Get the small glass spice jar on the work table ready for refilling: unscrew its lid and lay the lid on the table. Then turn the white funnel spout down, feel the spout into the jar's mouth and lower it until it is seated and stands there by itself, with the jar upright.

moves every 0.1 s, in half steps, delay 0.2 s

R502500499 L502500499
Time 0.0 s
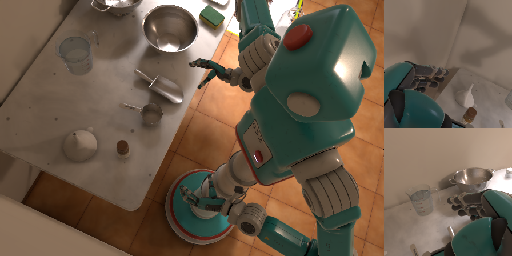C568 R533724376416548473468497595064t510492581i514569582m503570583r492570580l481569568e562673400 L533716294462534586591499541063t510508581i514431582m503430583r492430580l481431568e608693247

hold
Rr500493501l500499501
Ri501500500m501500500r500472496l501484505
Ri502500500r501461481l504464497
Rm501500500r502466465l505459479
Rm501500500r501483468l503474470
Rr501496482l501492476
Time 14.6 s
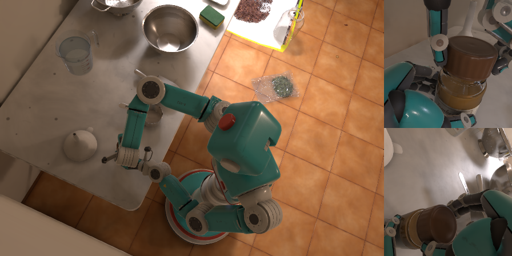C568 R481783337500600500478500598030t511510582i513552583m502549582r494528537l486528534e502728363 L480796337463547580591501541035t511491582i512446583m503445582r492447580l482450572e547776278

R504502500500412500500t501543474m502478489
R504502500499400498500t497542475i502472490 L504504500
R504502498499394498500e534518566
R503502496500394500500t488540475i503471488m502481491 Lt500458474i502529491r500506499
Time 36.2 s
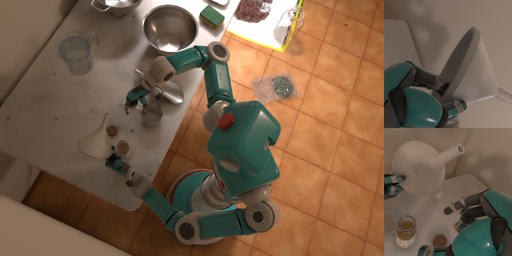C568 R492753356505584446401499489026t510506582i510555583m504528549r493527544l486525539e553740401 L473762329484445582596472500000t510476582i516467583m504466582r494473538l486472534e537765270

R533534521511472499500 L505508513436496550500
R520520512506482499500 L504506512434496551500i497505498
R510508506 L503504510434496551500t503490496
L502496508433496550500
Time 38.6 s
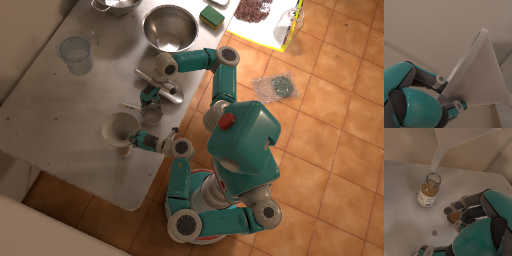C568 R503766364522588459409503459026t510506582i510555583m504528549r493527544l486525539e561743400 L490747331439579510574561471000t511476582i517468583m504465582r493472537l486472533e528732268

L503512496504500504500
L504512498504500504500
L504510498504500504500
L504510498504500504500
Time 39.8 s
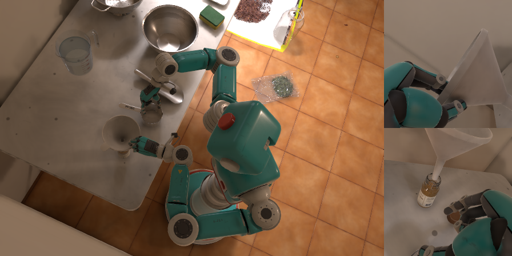C568 R503766364522588459409503459026t510506582i510555583m504528549r493527544l486525539e561743400 L490755330434573516569568476000t511476582i517468583m504465582r493472537l486472533e529741266

L504510498
L504510500
L503510501
L502510499e504516503
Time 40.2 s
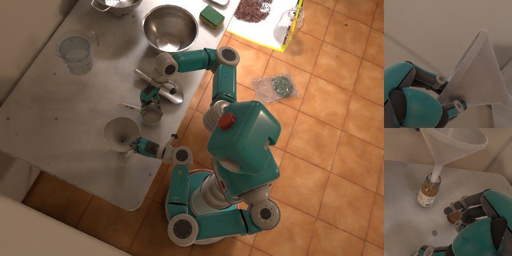C568 R503766364522588459409503459026t510506582i510555583m504528549r493527544l486525539e561743400 L490757330434573516569568476000t511476582i517468583m504465582r493472537l486472533e529743266

L504510498e504518500
L504510498i497507497m500502500e503514501
L502510499e502512504
L502510499e503512501
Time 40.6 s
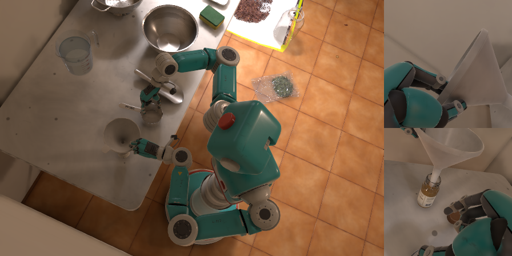C568 R503766364522588459409503459026t510506582i510555583m504528549r493527544l486525539e561743400 L490760330434573516569568476000t511476582i517468583m504465582r493472537l486472533e530746267

L504510498e503512501
L504510498e503512501
L504510498e504512503
L504510498e504510503
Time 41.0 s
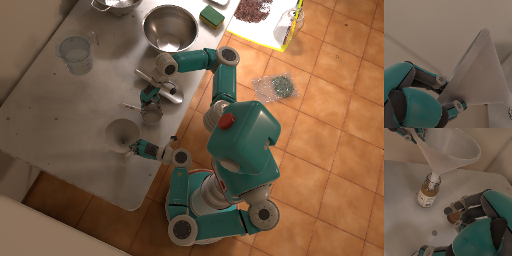C568 R503766364522588459409503459026t510506582i510555583m504528549r493527544l486525539e561743400 L490762330434573516569568476000t511476582i517468583m504464583r493472537l486472533e530749266

L503510501e504510503
L503510501e504512503
L504510498e504512503
L504510498i496508496m500503498e503510501
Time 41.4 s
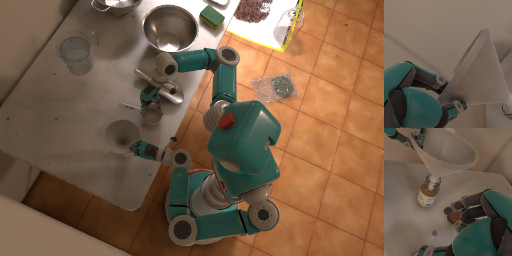C568 R503765364522588459409503459026t510506582i510555583m504528549r493527544l486525539e561743400 L490765331434573516569568476000t511476582i517468583m504464583r493472537l486472533e531751267

L502510499e504510503
L502508499e504512503
L504510498e505514502
L504510498e505514502
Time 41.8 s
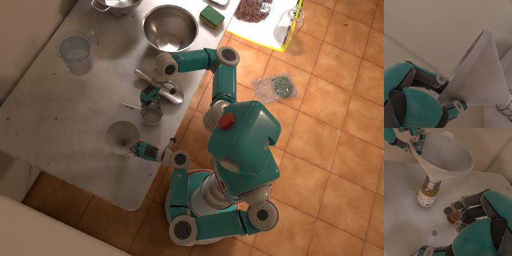C568 R503765364522588459409503459026t510506582i510555583m504528549r493527544l486525539e561743400 L490767330434573516569568476000t510476582i517469582m504464583r493472537l486472533e532754267

hold
hold
hold
Lt502495499i498504499m500501500
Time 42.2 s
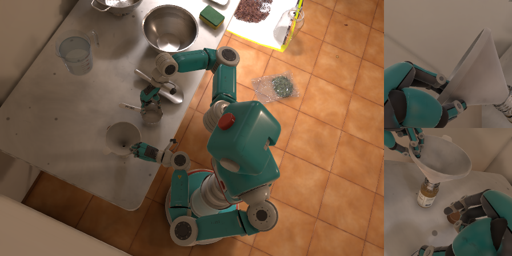C568 R503766364522588459409503459026t510506582i510555583m504528549r493527544l486525539e561744400 L490769330434573516569568476000t511476582i517469582m504464583r493472537l486472533e533756267

Lt500499500i500501500m500501500
Lt500502500i500498501m500498500
Lt500504500i500496501m500496500
Lt500510499i498488499m500489499r500500501l500500501
Lt500514500i498481499m500487500r500502502l501502502
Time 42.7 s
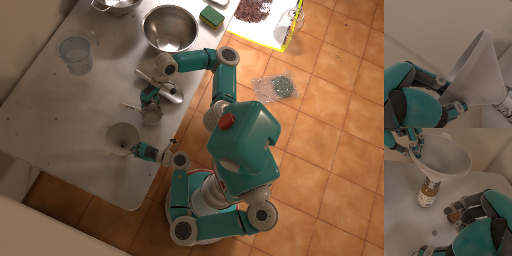C568 R503766364522588459409503459026t510506582i510555583m504528549r493527544l486525539e561743400 L490769330434573516569568476002t510477582i518468583m504464583r493472537l486472533e533756267

Lt500508500i498486499m500490500r500501504l500501503
Lt500503500i499491500r500501502l500501504
Lt500499500i500498500r500500502
Ll501501503
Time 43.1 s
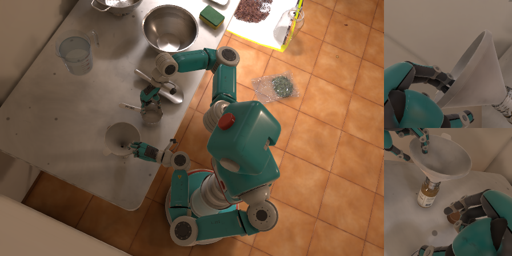C568 R503766364522588459409503459026t510506582i510555583m504528549r493527544l486525539e561743400 L490769330434573516569568476027t510489582i516452582m504451583r493473539l486474535e533756267

Lr500500501
R503496501 L506494499r500500501e503506501
R506492504503500501500 L512486496r500500501e507512501
R511490508 L518480495r500500501e505510497
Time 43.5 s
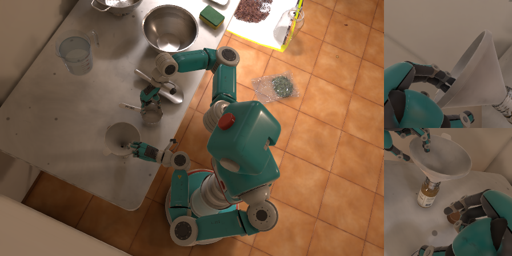C568 R503766364522588459409503459026t510506582i510555583m504528549r493527544l486525539e561743400 L490769330434573516569568476028t510488582i516450583m504450583r493473541l486474539e533756267

R514486511500500500500 L526468494r500500501
R516480514 L534454492r500500501
R517478516 L541446488e489474496
R517482516 L544446489e487468497
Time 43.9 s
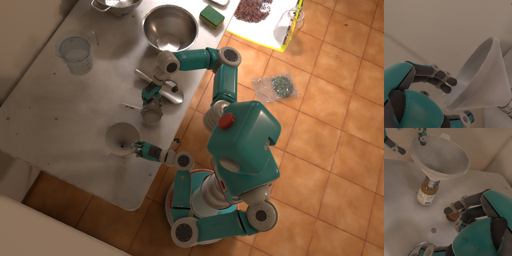C568 R504764366522589460409503459026t510506582i510555583m504528549r493527544l486525539e563743400 L494765330434573516569568476028t510488582i516450582m504450583r493473543l486475539e534758266

R513486512 L538452490e489472501
R508488507 L528466493e492476502
R506492504 L516480496e494482501
L508492498
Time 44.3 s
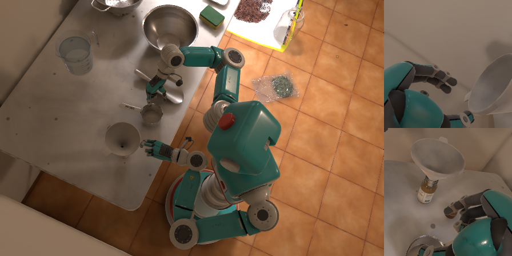C568 R507760369522589459409503459026t510506582i510555583m504528549r493527544l486525539e565744400 L502754328434573516569568476028t510488582i516450582m504450583r493473543l486475540e531752265

hold
hold
hold
hold
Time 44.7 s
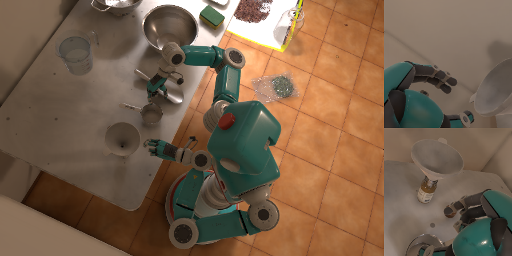C568 R507759370522589459409503459026t510506582i510555583m504528549r493527544l486525539e565744400 L503751327434573516569568476028t510488582i516450582m504450583r493473543l486475540e531750265

hold
hold
hold
hold
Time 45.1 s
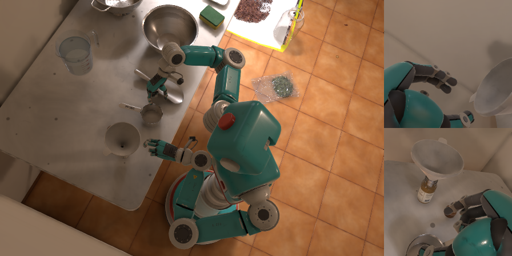C568 R507759370522589459409503459026t510506582i510555583m504528549r493527544l486525539e565744400 L503752327434573516569568476028t510488582i516450582m504450583r493473543l486475540e531750265

hold
hold
hold
hold
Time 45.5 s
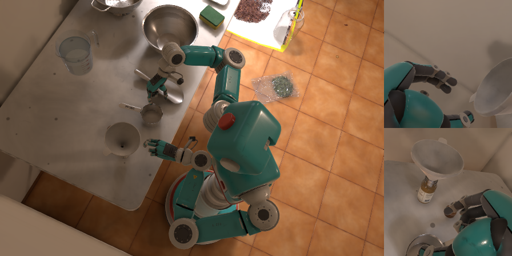C568 R507759370522589459409503459026t510506582i510555583m504528549r493527544l486525539e565744400 L503752327434573516569568476028t510488582i516450582m504450583r493473543l486475540e531750265

done
